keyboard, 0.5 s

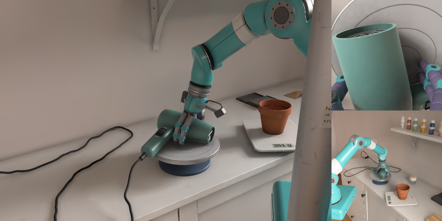R 46 416 819, -22 97 4, -57 -9 -82, 86, tips 0 -51 122, 10 50 123, -10 50 123. Camera 1317, -2 38 92, 100 5 0

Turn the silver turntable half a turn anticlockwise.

> d8 r75 s9 i1 e3 l1 z20 thumb 0 -20 -3 index 0 16 -2 middle 0 15 -2
